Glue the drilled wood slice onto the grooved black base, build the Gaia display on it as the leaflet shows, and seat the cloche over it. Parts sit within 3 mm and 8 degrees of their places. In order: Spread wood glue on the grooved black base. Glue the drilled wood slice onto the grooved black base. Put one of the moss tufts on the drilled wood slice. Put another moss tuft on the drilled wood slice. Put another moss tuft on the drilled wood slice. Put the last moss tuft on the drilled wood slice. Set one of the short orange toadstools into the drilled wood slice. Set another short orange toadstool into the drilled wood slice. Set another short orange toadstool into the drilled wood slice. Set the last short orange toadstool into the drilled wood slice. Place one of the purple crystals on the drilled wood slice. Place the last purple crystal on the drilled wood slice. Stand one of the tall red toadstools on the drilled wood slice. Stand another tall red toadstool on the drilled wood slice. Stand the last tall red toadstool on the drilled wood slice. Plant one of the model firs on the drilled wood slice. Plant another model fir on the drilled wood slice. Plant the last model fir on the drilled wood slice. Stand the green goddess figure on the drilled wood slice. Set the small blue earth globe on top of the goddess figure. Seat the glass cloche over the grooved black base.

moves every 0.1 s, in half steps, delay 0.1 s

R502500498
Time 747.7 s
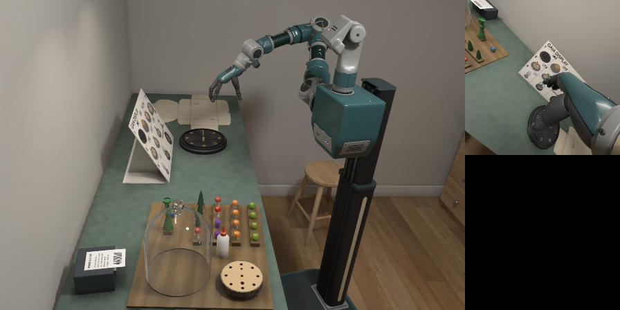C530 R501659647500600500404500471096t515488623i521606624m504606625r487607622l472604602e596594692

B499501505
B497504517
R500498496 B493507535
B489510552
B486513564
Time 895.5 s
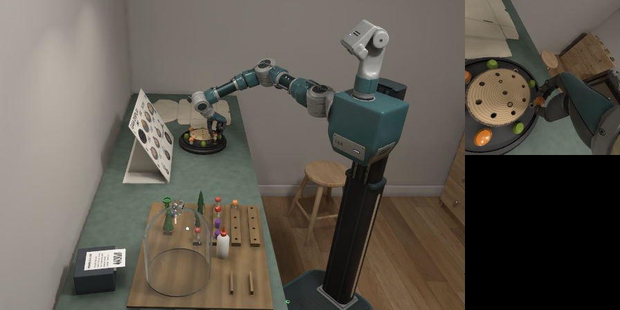C530 R490722691500600500576500565017t515530624i524562626m507563625r490542557l478541552e545638675

R502500498
hold
R502502496500500498500t502507498m499497499r500501499
R502508496502500496500
R500512496
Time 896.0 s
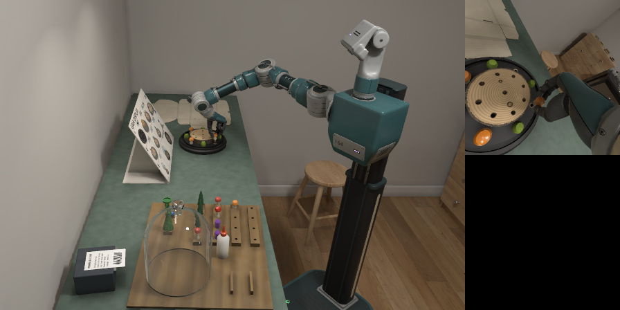C530 R490723691500600500576500565017t515530624i524562626m507563625r490542557l478541552e545638675

R500512498
R502510498
R504510498
R504510498
R502510498
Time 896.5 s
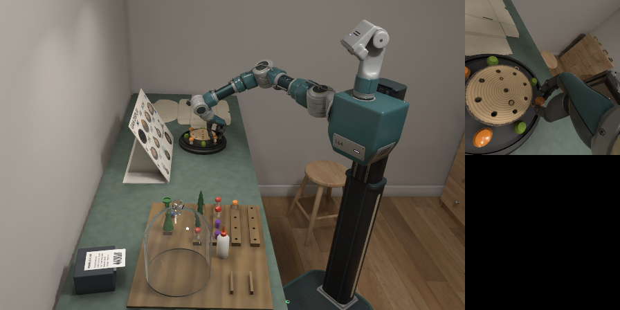C530 R490726690502600501576498565017t516530624i524562626m506562625r490543556l478541552e543639674

R502510498
R502510498
R502508500
R502504498
hold
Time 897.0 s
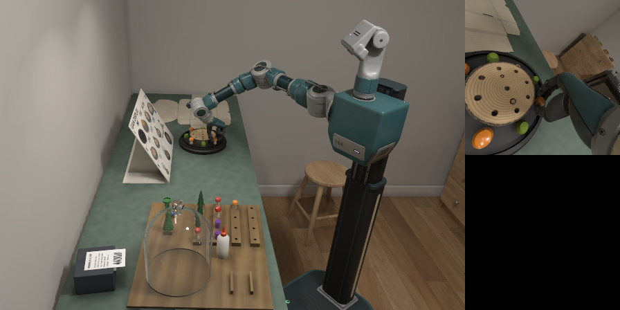C530 R490729690502600501576498565017t516530624i524562626m506562625r490543556l478541552e542640673

Rt500507498i499495498
hold
Rt500506499i499496499m500498499
Rt500502500i500499500m500499500
Rt501500500i500501500m500501500
Rt500499500i500501500
Rt500498500i500502500m500502500
Rt500497500i500502500m500503500
Rt500495500i500506500m500506500r500500501l500500501
Rt500491500i500511500m500510500r500499502l500499504
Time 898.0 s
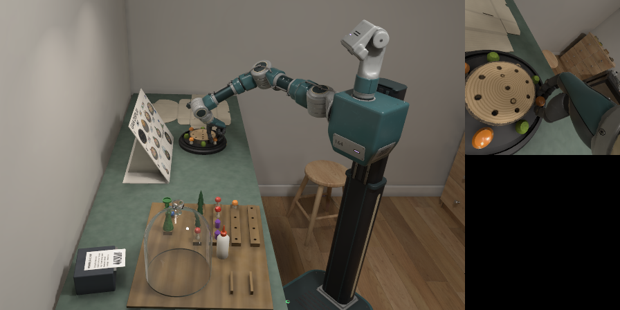C530 R490729690502600501576498565022t516528624i524565626m506564625r490543556l478541552e541640673

Rt500493500i500509500r500498506
Rr500499504l500499502
Rl500500502
Rr500500502
Ri499500500
R504482496500498500500t499500500r500500502l501500502
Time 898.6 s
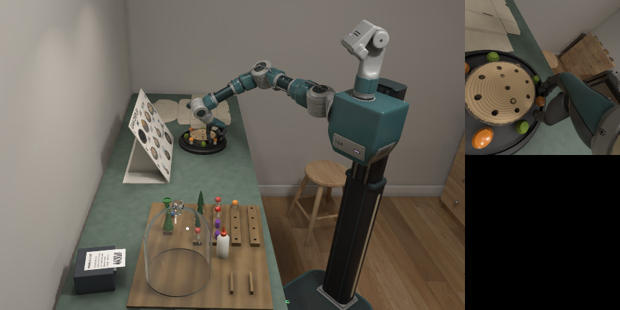C530 R490729690502600501576498565040t516519624i524575626m506574625r490541562l478540557e541640673

R505466488500494500500r500500502
R508456462500484500500r500500502
R514460433500472500500r500500502l500499501
R520470401498460500500r500499501
R525484381498452500500
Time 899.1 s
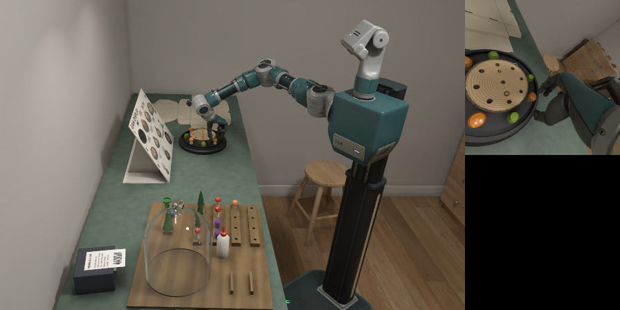C530 R491722683502600501568498573040t515519624i523575626m506574625r490541565l479540559e546638676

R525494371500448500500
R526496369500446500500
R524496369498444498500
R526496369498444498500
R526498369498446500500
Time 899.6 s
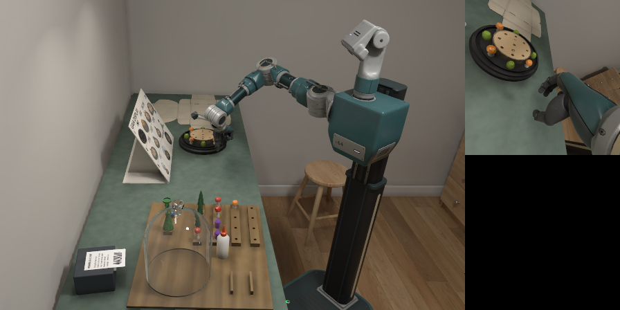C530 R497719652501600502529498596040t515519624i523575626m506574625r490540566l478539559e545637675

R525498371498446500500
R525498371498446500500
R525496371498446500500
R526496369498446500500
R525496371500446500500e432526430
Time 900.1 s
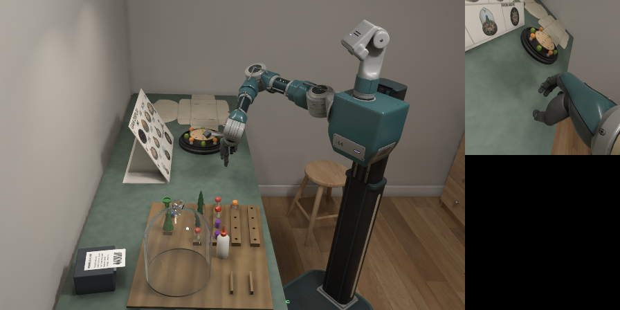C530 R503719620500600501482499598040t515519624i523575626m506574625r490540566l478539559e532642666

R525498371498446500500e433520418
R523496371498446500500e437520414
R525498371498444500500e443522411
R525498373498446500500
R525502381498450500500
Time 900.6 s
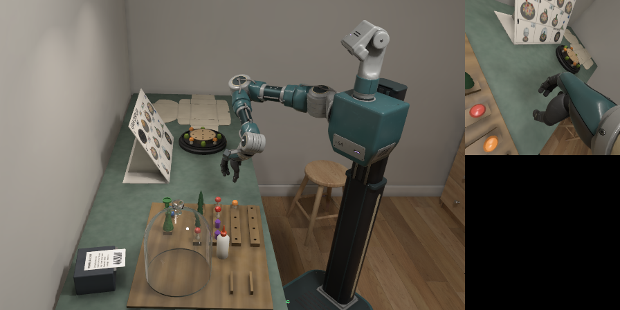C530 R509718587500600501439499579040t515519624i523575626m506574625r490540566l478539559e516649644

R522508393500456500500
R517518421500466500500
R513526451498478500500
R507520478498490500500
hold
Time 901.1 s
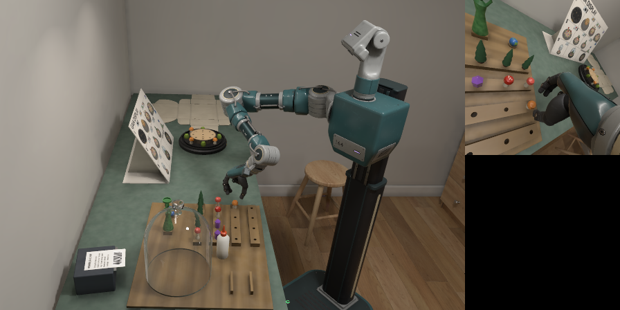C530 R513722563500600501416500554040t515519624i523575626m506574625r490540566l478539559e508654624

hold
hold
R502516502t500505500i500494500m500495500
R504530504
R504536504t500505500i500495500
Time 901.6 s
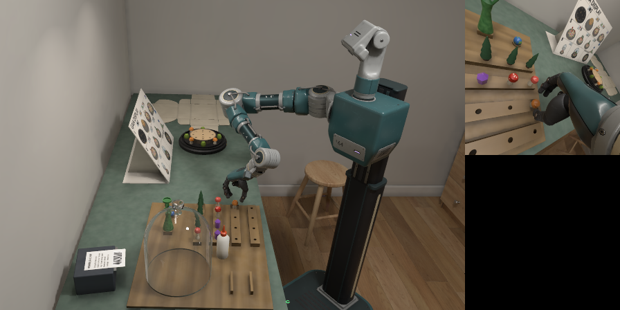C530 R513725563500600500415500553035t515521624i523572626m506572625r490540566l478539559e508655624

R502528500
R502518500t501507499i500496499m500497499r500501498l501500498e500502500
R504508500t501500500i500499500m501500500r500500501l501500500e498494500
Rt500499500m500499500r500500501e500498504
Rm500500501
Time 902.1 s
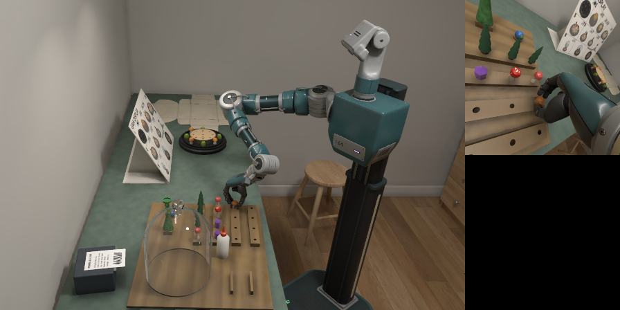C530 R514730563500600500415500553026t516527624i523567625m506568625r490540565l479539559e509657623

R502500500l500500501
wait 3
Rt500502500i500496500m500497500
Rt500505500i500494500m500495500
Ri500494500m500495500
Rt500504500i500494500m500494500
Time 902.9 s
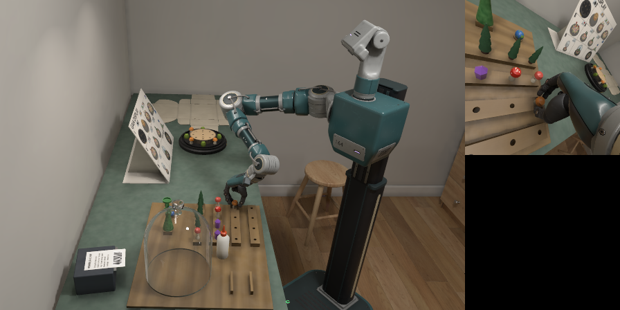C530 R514730563500600500415500553023t515527624i523565626m506566626r490540566l479539560e509658623

Rt500499500i500499500m500494500
Rm500497500
Rt500505499i500497499m500499499r500500499l500500499
Rt500510498i500495498m500499498r500500497l500500497
R502496500t500506499i500496499m500500499
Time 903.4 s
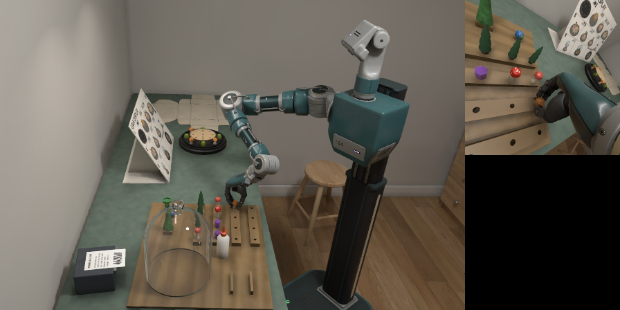C530 R514730563500600500415500553019t515527624i524562626m506561626r490540566l479539560e509658623

R502480500t501506499m500498499r500500497l501500497
R500458504t501506499i499496499m500497499r500500497l501501498
R489436519l500501498
R476428543500502502500r500501498e512450567
R460434574500506500500
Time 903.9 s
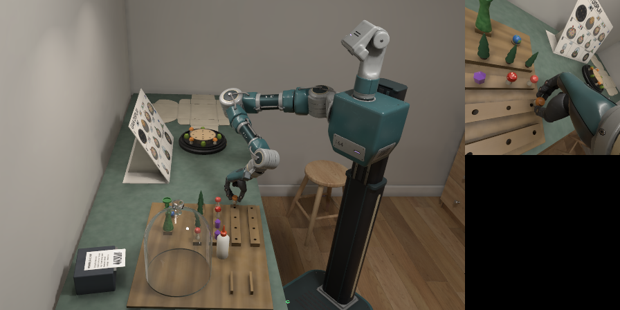C530 R512723565500600500415500553017t515529624i524561626m506562625r491540561l479540555e509655626

R448450601500508500500
R445466619500508500500t501507498r499501499l500501499
R451478627500508500500
R459486630500510502500t502508498m500497499r499501498
R464490634500510502500i499495499r500501498l500500499
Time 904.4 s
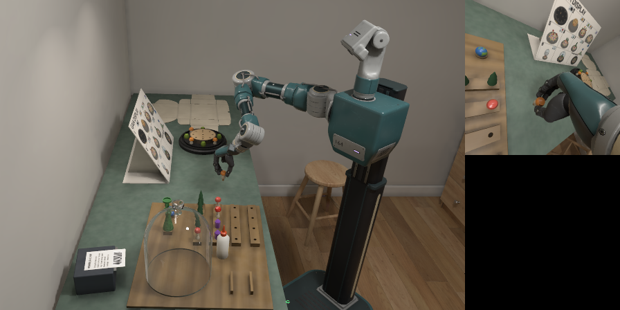C530 R500711590500600500418501557017t515529624i524561626m506562625r490541560l478541554e523644655

R472494637500510500500t502508498m500496499r500501498l500500498
R480496637500510500500e614480581
R484500637502510502500e614482569
R484502637500510502500t500509498r500500499e611486554
R486504639500510500500
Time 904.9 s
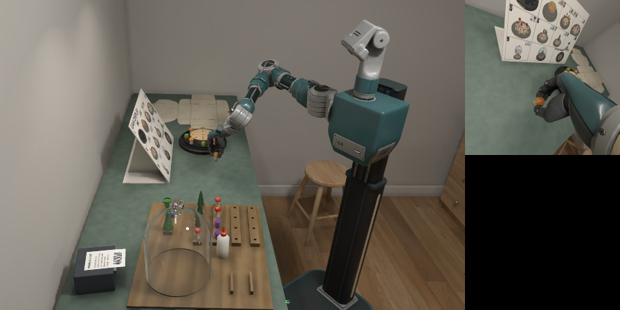C530 R492710624500600500423500564017t516529624i524561626m506561626r490542557l478541552e550638678

R488502640500508500500
R490504640502508502500
R492504638502510502500e569490516
R492506638502510500500
R494506638500510500500
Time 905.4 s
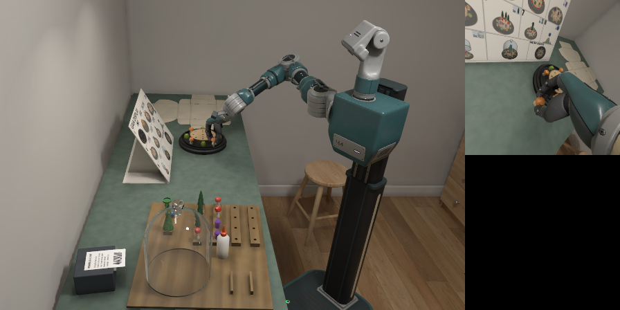C530 R489712660500600500429500570017t515529624i524561626m506561626r490542557l478541552e572634686

R496508640500510502500
R498508638500510502500
R500506638502510500500e510500501
R500508636502510500500e502506500
R501516624502508502500e494512500
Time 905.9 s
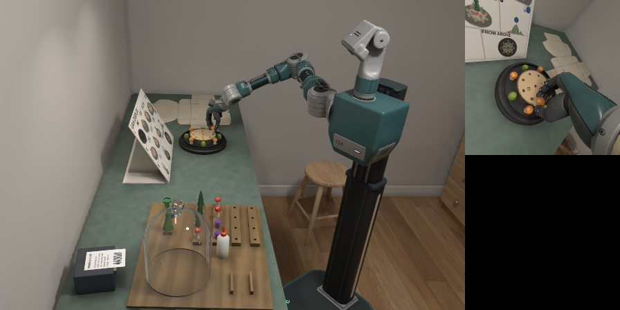C530 R487714696500600499435501576017t515529624i524561626m506561626r490542557l478541552e580632687

R502526606502508502500e484514499
R502536570e476518499
R502538538t502508498i499494498e474518499
R499528510e480518499
hold
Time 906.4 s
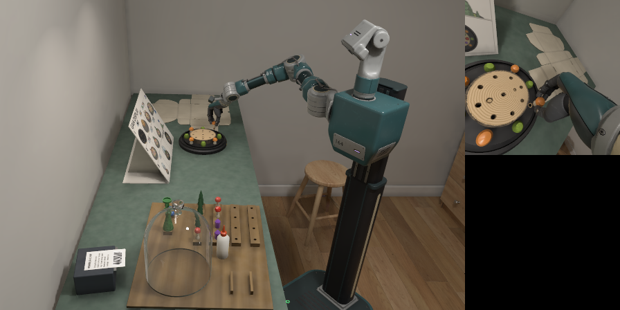C530 R488721719500600500439500579017t515529624i524561626m506561626r490542557l478541552e578635687

hold
R502498496
hold
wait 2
R498500494
hold
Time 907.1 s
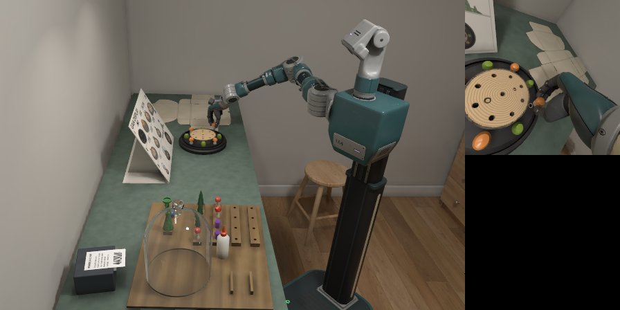C530 R487722720499600500439499579017t516529624i524560626m506561626r490542557l478541552e577636687

hold
hold
hold
R502504496
R502508496
R502512496
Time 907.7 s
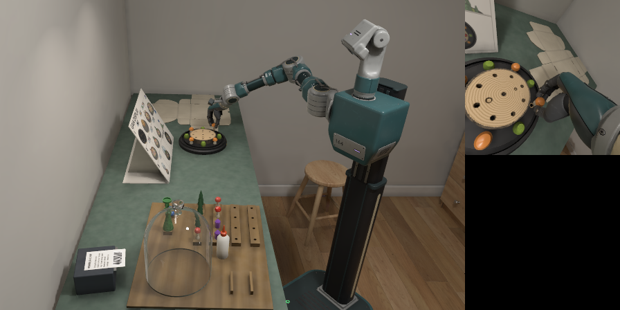C530 R487723719499600500439499579017t516529624i524560626m506561626r490542557l478541552e577636687

R500510496
R500510496
R500510496
R500512498
R500512498
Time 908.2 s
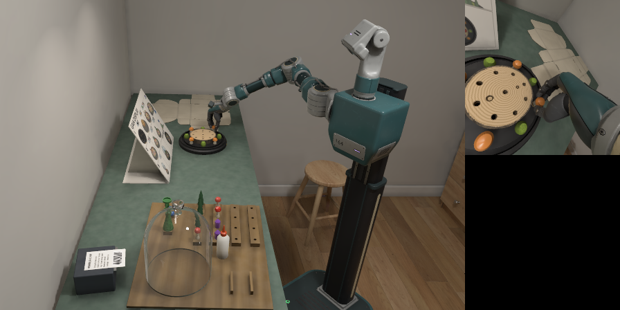C530 R487726719499600500439500579017t516529624i524560626m506561626r490542557l478541552e576637687

R500510498
R502510496
R502508496
hold
R500500498500500498500
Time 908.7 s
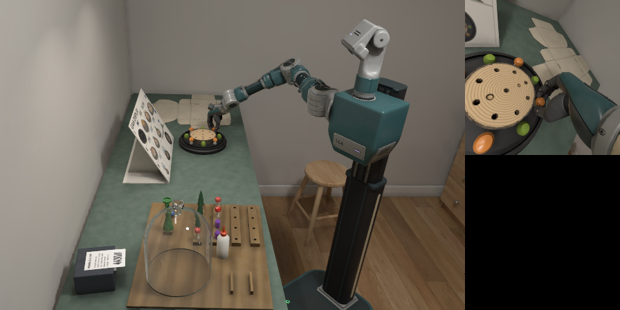C530 R487729719499600500439499579017t516529624i524560626m506561625r490542557l478541552e575638686

Rt500507499i499495499m500498499
Rt500506499i499496499m500499499
Rt500504499i499498499
Rt500501500i500499500m500499500
Rt501500500i500501500m500500501
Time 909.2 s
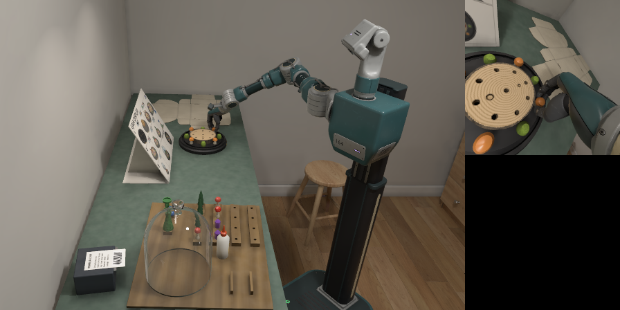C530 R487729719500600500439500579018t515528624i524561626m506561625r490542557l478541552e574638686

Rt501499500i500501500m500501500
Rt500498500i500502500m500502500
Rt500497500i500503500m500503500
Rt500494500i500509500m500508500r500500502l500500502
Ri500509500m500509500r500497503
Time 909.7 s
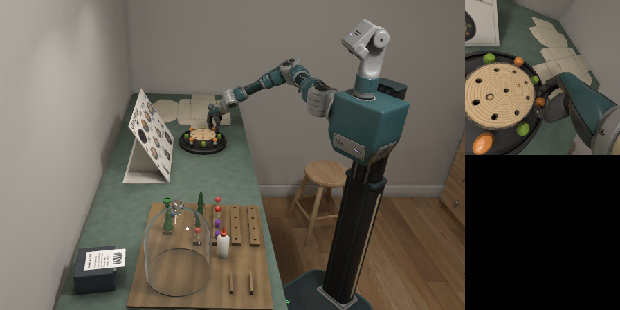C530 R487729719500600500439500579024t516525625i524564626m506564626r490542557l478541552e574638686

Rt500497500r500498506l501498505
Rr500500504l501499503
Rr500500504l500500503
Rl500500502
R502492496r500500502
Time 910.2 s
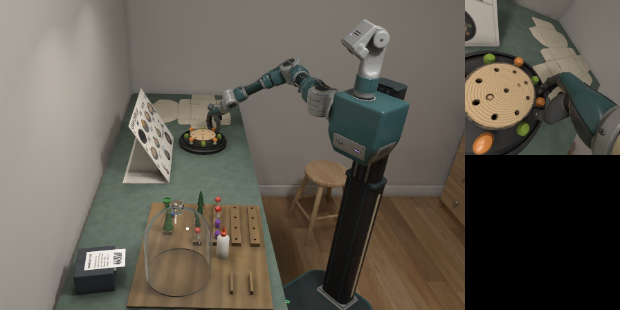C530 R487729719500600500439500579036t516521625i524572626m506572626r490540563l478540557e574638686

R502476492r500500502
R501460482l501500501
R503450456500498500500
R504450426500496500500l501500501
R506464394500494500500
